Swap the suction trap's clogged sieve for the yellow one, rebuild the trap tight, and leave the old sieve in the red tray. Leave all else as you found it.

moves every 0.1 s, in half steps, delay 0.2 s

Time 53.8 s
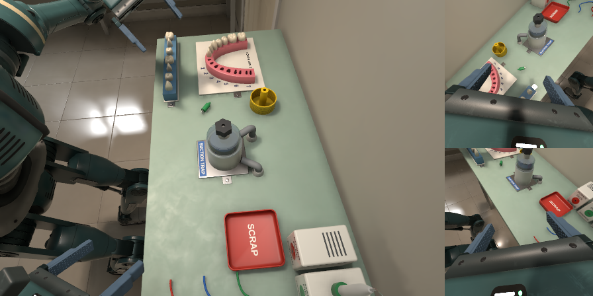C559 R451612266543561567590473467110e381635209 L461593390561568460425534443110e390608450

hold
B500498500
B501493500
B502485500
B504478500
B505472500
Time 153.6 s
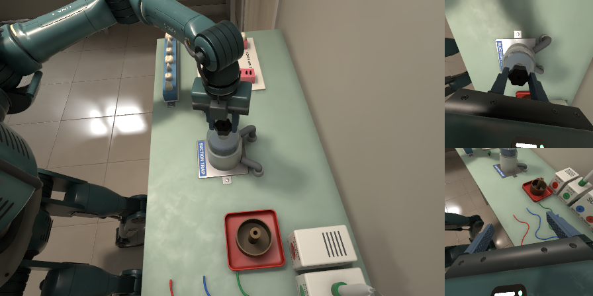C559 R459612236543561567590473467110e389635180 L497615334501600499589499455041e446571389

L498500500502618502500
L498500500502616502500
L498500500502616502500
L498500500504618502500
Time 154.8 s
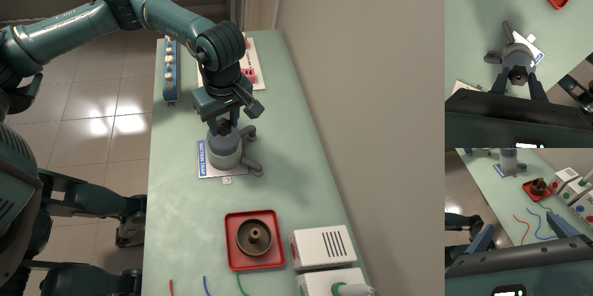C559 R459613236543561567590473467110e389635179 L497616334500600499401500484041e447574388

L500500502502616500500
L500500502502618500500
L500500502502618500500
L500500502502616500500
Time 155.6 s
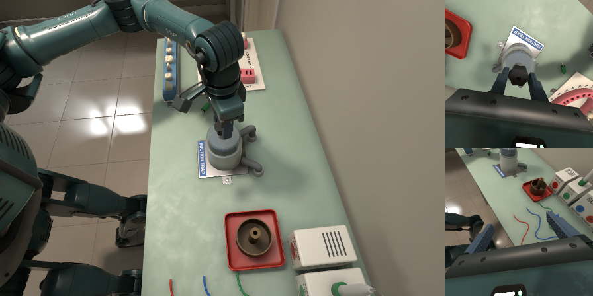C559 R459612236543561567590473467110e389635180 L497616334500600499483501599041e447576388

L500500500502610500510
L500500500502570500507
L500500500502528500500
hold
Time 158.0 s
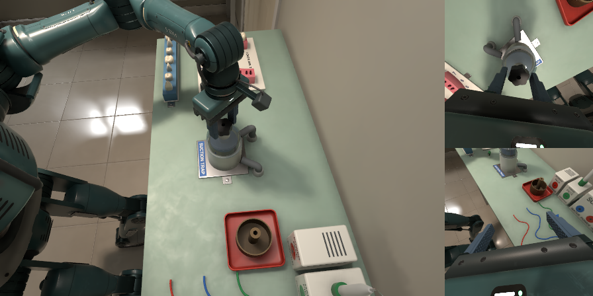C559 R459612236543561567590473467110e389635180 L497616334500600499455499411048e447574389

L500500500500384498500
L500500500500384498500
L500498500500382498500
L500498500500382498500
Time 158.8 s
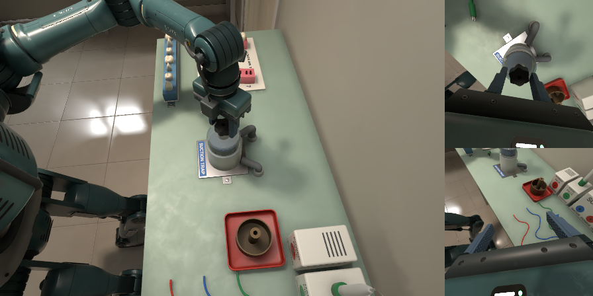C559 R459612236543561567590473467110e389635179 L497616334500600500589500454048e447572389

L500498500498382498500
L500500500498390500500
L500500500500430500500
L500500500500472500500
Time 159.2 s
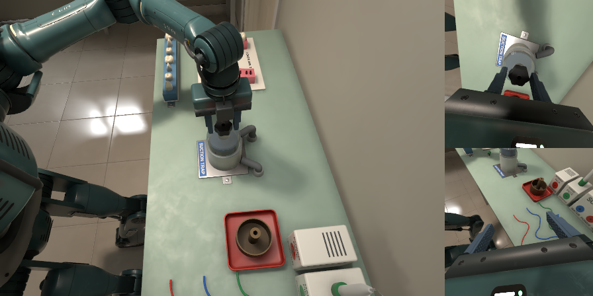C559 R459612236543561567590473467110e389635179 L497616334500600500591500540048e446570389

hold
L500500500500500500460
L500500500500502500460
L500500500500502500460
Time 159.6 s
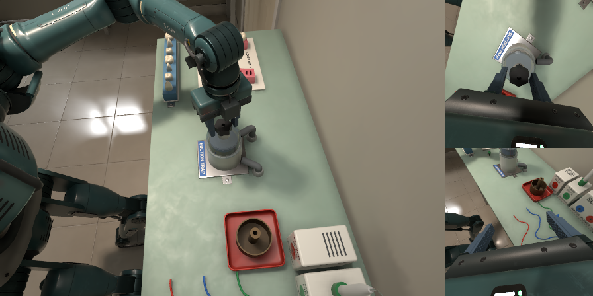C559 R459612236543561567590473467110e389635179 L497616334500600500589500545047e446570389

L500500500500500500460
L500500500500508500500
L500500500500546500500
L500500500500588502500
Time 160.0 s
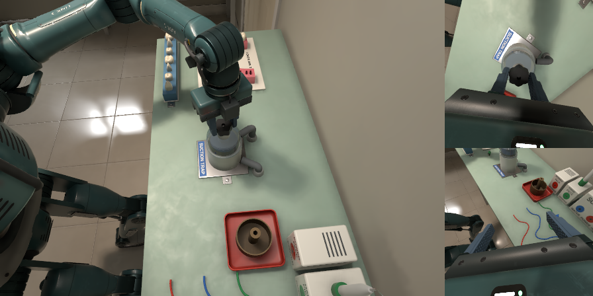C559 R459612236543561567590473467110e389635179 L497616334500600500590500543040e446570389

L500500500500612502500
L500500500500616502500
L500500500500618502500
L498500500502618502500
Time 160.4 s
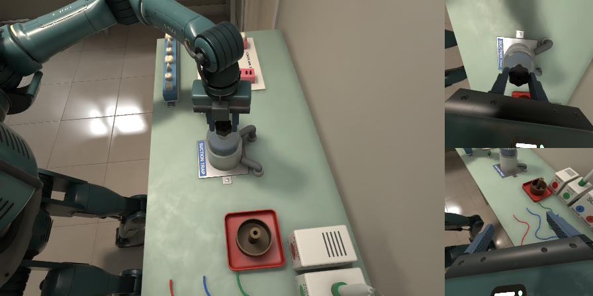C559 R459612236543561567590473467110e389635179 L497616334501600500597499474040e446571389

L498500500502618502500
L498500500502616502500
L498500500502616502500
L498500500502618502500
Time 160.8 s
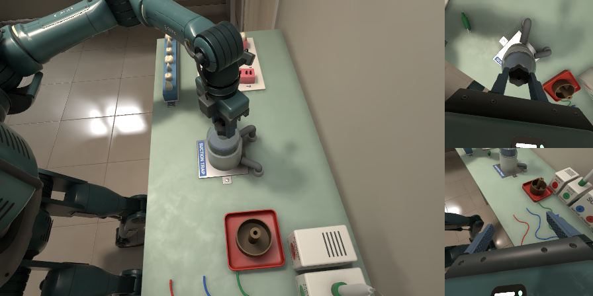C559 R459613236543561567590473467110e389635179 L497616334501600499545499411040e446572389

L498500500504618502500
L498500500504618502500
L498500500504618502500
L498500500504616502500
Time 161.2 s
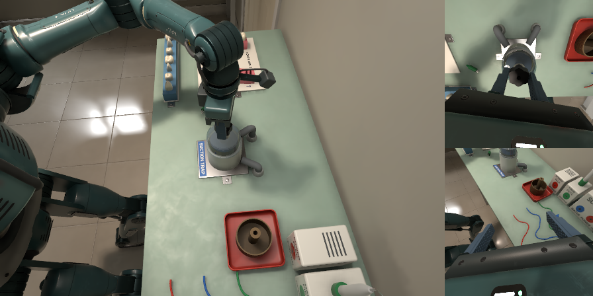C559 R459613236543561567590473467110e389635179 L497616334501600499464499407040e447574389

L498500500504616502500
L498500500502618500500
L498500500502618500500
L498500500502618500500
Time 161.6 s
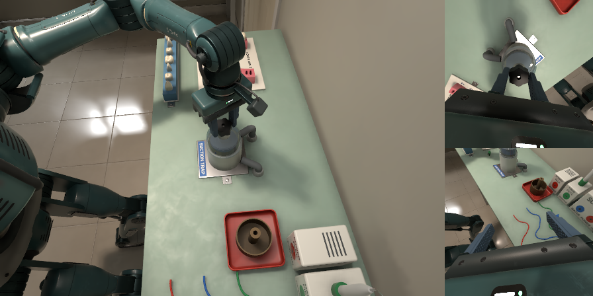C559 R459613236543561567590473467110e389635179 L497616334500600499403499474040e447574388

L500500500500616500500
L500500500500616500500
L500500500502618500500
L500500500502618502500
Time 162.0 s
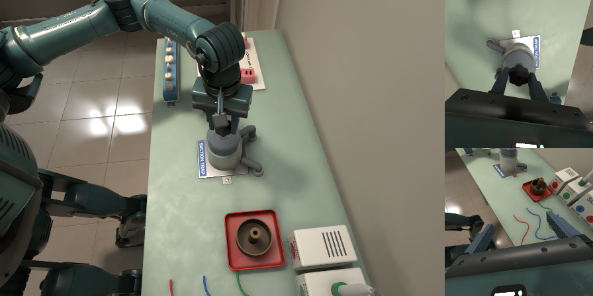C559 R459612236543561567590473467110e389635179 L497616334500600500411500545040e447575388

L500500500502616502500
L500500500502616502500
L500500500502618502500
L500500500502618502500
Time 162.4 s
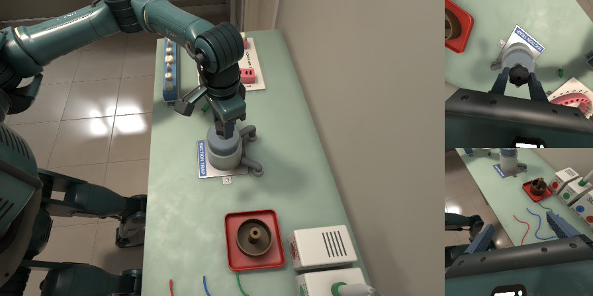C559 R459612236543561567590473467110e389635179 L497616334500600500473501596040e447576388

L500500500502618502500
L500500500502610502510
L500500500504570502508
L500500500504528500500
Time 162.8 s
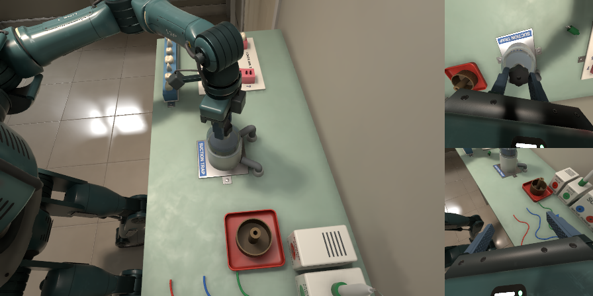C559 R459612236543561567590473467110e389635179 L497616334500600499552501585041e447577389

hold
L500500500500500500500
hold
L500500500
hold
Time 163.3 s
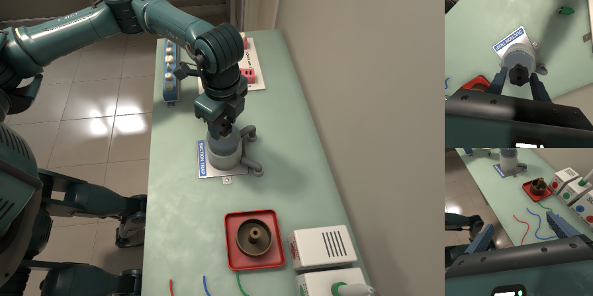C559 R459612236543561567590473467110e389635179 L497616334500600500563500578048e447576388

hold
L500500500500452500500e498492502
L500500500500406498500
L500500500500386498500
L500500500498384500500
L500500500498382500500
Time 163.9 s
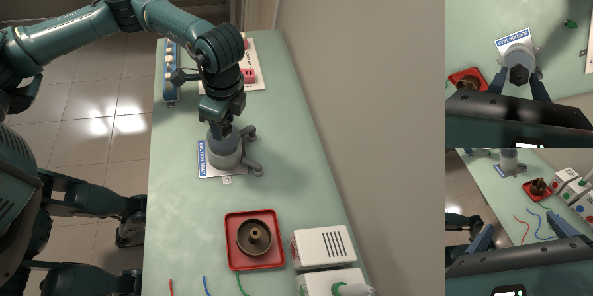C559 R459612236543561567590473467110e389635179 L497616334500600501525499597048e447575388

L500500500500382498500
L500502500500384498500
L500500500500384498500
L500500500500382500500
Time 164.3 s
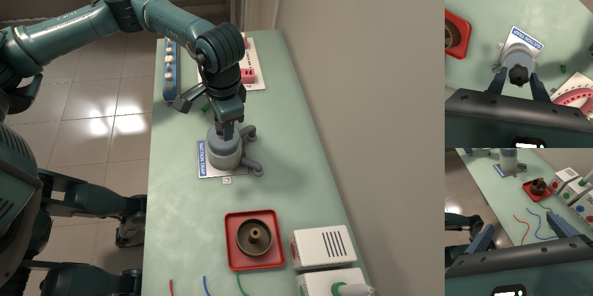C559 R459613236543561567590473467110e389635179 L497616334500600500437500578048e447575388

L500500500500382500500e496492504
L500500500498384498500
L500500502500384498500
L500500500500382498500
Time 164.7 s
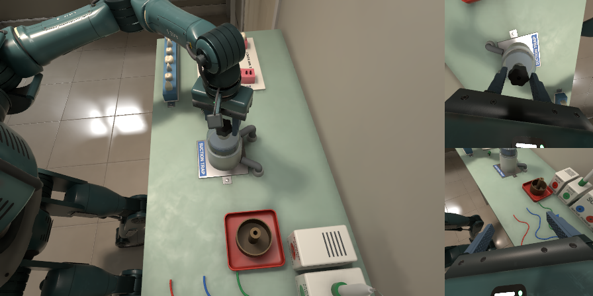C559 R459612236543561567590473467110e389635179 L497616334499600500401499515048e447574388

L500500498500382498500
L500500498500384498500
L500500500500384498500
L500500500498384498500
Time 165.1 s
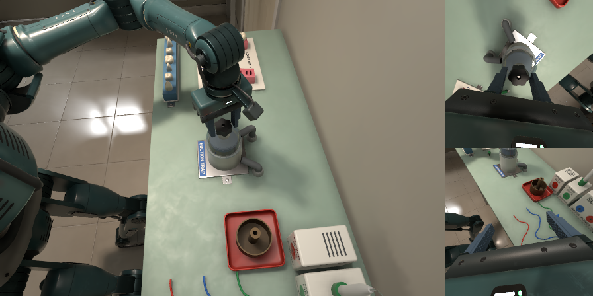C559 R459612236543561567590473467110e389635179 L497616334500600500429500429048e447574388

L500500500498382498500
L500500502500382500500e500490498
L500500500500384500500
L500500500500384498500
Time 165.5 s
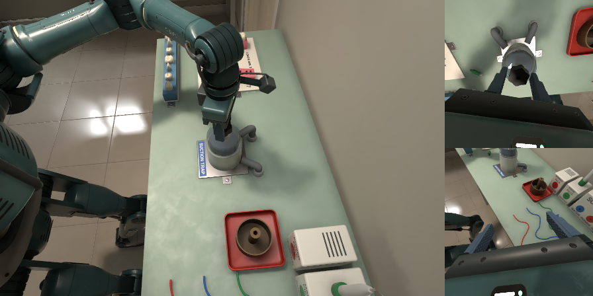C559 R459612236543561567590473467110e389635179 L497616334500600500495500400048e447573389

L500500500500382498500
L500500500500382498500
L500500500498384498500
L500500500498384500500
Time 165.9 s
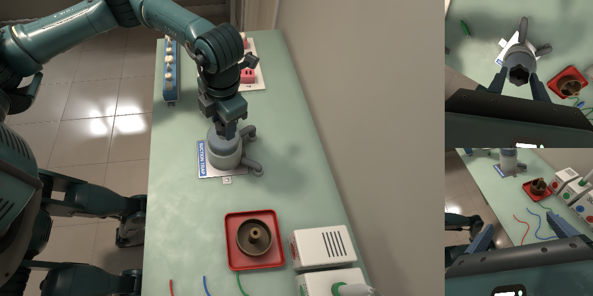C559 R459612236543561567590473467110e389635179 L497616334500600500571500429048e447572388

L500500500500382500500
L500500500500382500500e500490498
L500500500500390498500
L500500502500430498500
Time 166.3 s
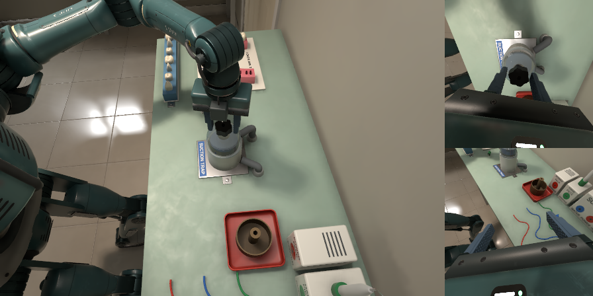C559 R459612236543561567590473467110e389635179 L497616334500600500600500505048e447571388

L500500500500472500500
hold
L500498500500500500460
L500500500500502500460
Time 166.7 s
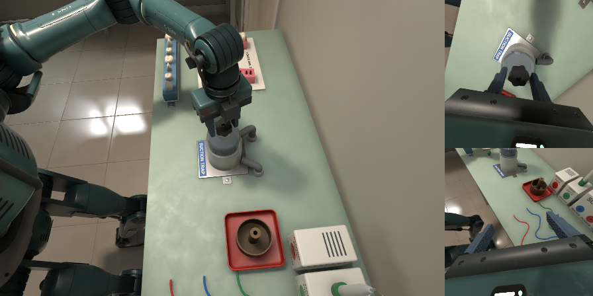C559 R459613236543561567590473467110e389635180 L497616334500600500589500545048e446570389

L500500500500502500460
L500500500500500500490
L500500500500508500490
L500500500500546500490
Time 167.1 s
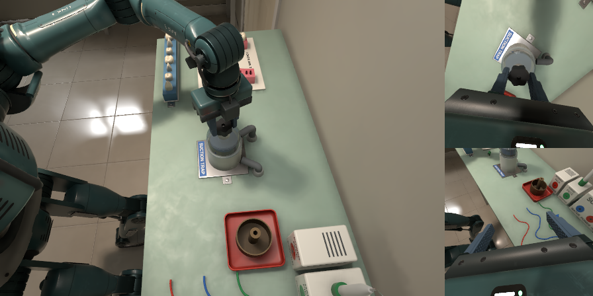C559 R459612236543561567590473467110e389635179 L497616334500600500589500545040e446570389

L500500500500588502500
L500500500500612502500
L500500500500618502500
L498500500502618502500
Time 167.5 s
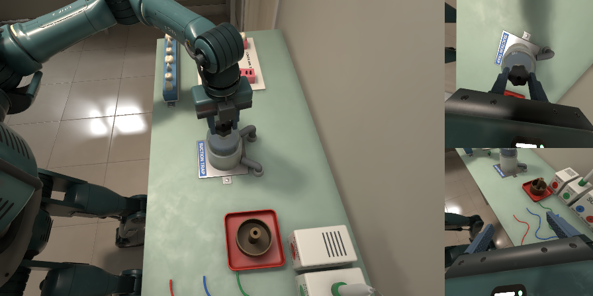C559 R459612236543561567590473467110e389635179 L497616334501600500600499505040e446571389

L498500500502616502500
L498500500502616502500
L498500500502618502500
L498500500504618502500
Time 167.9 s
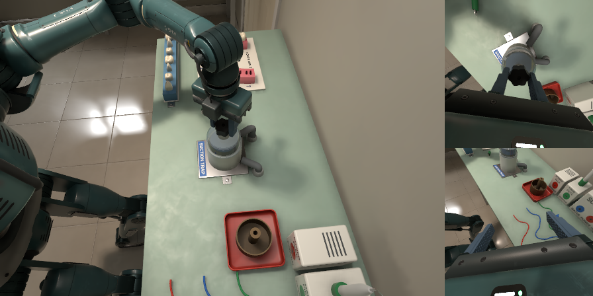C559 R459612236543561567590473467110e389635179 L497616334501600499563498423040e446573389

L498500500504618502500
L498500500504618502500
L498500500504616502500
L498500500504616502500
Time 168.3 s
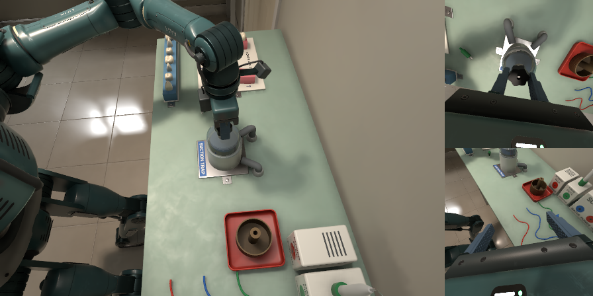C559 R459613236543561567590473467110e389635179 L497616334501600498495498400040e447574389

L498500500504618500500
L498500500504618500500
L498500500504618500500
L498500500504616500500
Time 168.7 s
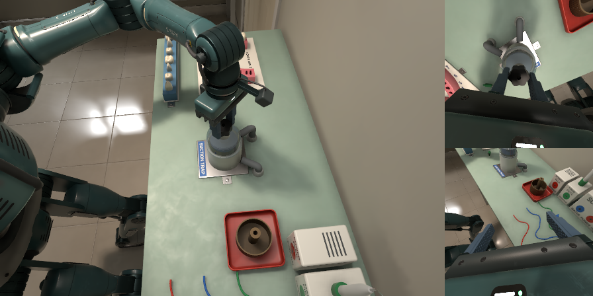C559 R459613236543561567590473467110e389635179 L497616334500600498422499437040e447575389

L500500500502616500500
L500500500502618500500
L500500500502618500500
L500500500502618500500
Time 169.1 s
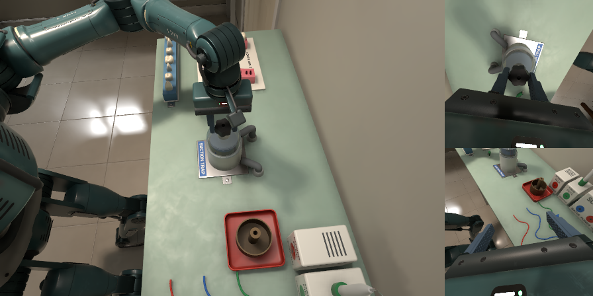C559 R459613236543561567590473467110e389635179 L497616334500600499401500515040e447575388

L500500500502618500500
L500500500502616500500
L500500500502616500500
L500500500502618500500
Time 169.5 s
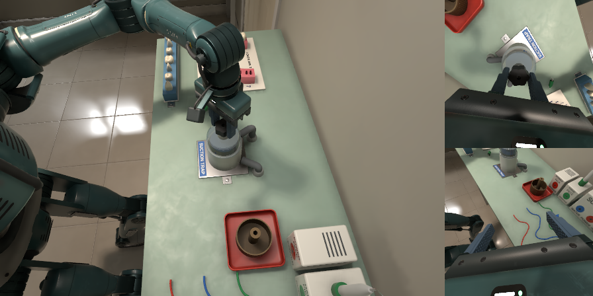C559 R459612236543561567590473467110e389635180 L497616334500600499445500584040e447576388

L500500500502618500500
L500500500502616500500
L500500500502610500510
L500500500502572500508
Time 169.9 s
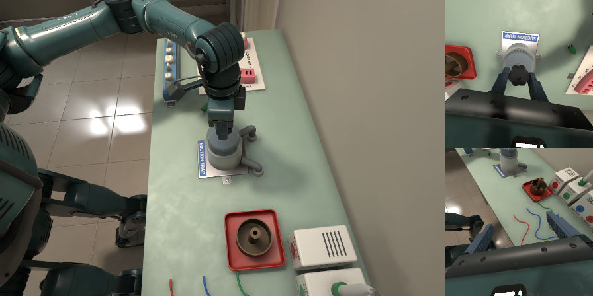C559 R459612236543561567590473467110e389635179 L497616334500600499525501597040e447576388

hold
hold
hold
hold
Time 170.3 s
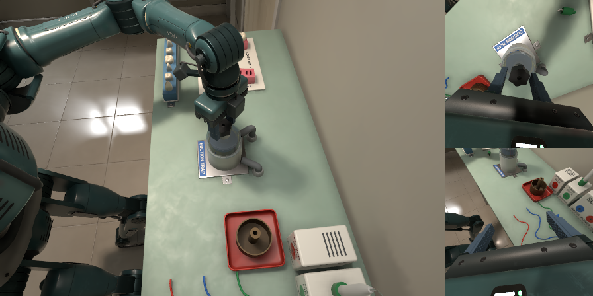C559 R459612236543561567590473467110e389635179 L497616334500600500562500578048e447577388

L500500500500454500500e498492502
L500500500500410500500
L500500500500388498500
L500502500500386498500
L500500500500386500500
